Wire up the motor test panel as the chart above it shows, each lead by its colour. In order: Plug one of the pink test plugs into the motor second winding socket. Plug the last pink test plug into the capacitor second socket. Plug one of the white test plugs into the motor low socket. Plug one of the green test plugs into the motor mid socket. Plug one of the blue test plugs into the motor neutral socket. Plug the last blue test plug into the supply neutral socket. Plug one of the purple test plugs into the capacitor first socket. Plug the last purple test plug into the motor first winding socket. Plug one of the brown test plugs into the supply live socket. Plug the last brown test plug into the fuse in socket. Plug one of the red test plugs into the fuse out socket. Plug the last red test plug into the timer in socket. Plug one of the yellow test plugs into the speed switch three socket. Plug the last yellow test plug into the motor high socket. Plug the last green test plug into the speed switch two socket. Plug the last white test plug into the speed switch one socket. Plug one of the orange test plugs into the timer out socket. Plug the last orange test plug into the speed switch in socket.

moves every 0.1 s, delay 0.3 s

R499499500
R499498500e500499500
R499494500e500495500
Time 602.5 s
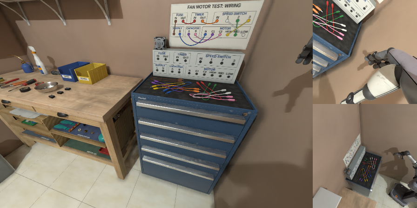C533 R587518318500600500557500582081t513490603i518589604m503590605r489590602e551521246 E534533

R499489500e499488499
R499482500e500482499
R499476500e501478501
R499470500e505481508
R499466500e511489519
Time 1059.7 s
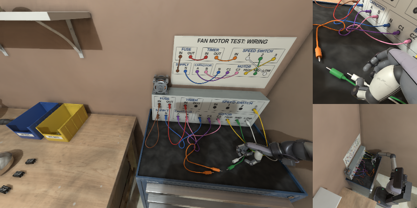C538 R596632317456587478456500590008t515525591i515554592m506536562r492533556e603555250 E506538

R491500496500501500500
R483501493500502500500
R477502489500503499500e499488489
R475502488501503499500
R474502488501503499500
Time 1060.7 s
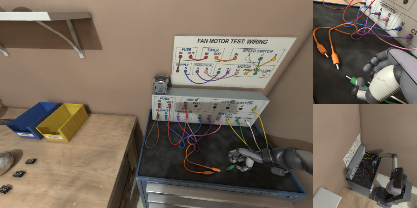C538 R584634312456588480459500591008t515525591i515554592m506536562r492533556e602551244 E506538

R502514502
R507508504
R510504505
R511502505
R508502504
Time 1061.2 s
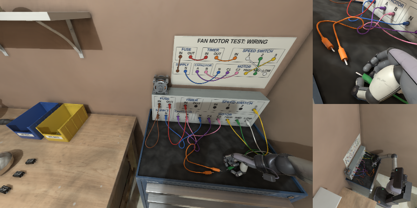C538 R582641311456588480459500591008t515525591i515554592m506536562r492533556e604555245 E506538

hold
Rr500501500
hold
hold
hold
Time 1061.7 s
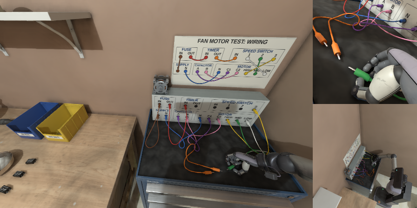C538 R586642313456588480459500591008t515525591i515554592m506536562r492533555e604556247 E506538

Rt500504500i501495500
hold
Ri501495500
Rt500502500i500495500
Rt500500498i500497498
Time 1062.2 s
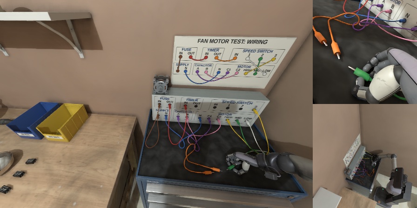C538 R586642313457588481459500591004t515527591i515551592m506536562r492534555e604556247 E506538

Rt500506496i501493495m500500498r500500498
Rt501511493i502489492m500500497
Rt501512494i502490494r500500498
Rt502513494i501488494m500500497r500500498
R499497499i496489494m500500497r500500498
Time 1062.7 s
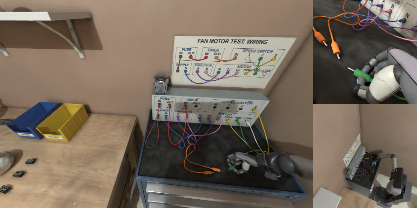C538 R586642313457588480459500591002t515528590i516548591m506536561r492534554e604556247 E506538

R499493499t504514493i498488494r500500498
R499487500t503511494i501489494m500500497r500500498
R499482500t502507497i500493496r500500498
R499477500t502505498i500494497m500500498r500500498
R499476500i499494496m500501498r500501498
